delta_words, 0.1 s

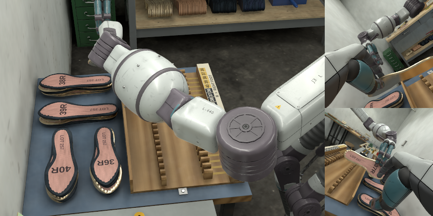R -186 813 1340, 5 91 -42, 12 -42 -90, 66, tips 22 15 154, 30 101 155, 5 101 155. L -149 800 1178, -14 87 47, 10 48 -87, 3, tips 22 -45 153, 31 -67 155, 6 -68 155. Base. Camera 993, 0 66 75, 100 -1 0

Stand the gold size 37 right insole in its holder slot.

R left 10 down 7 away 26 tipaway 5 tipleft 1t500500500i500501500m500500500 L right 34 down 3 away 27 tipnear 8 close 3t501485495i499510496m500505497 B500500500
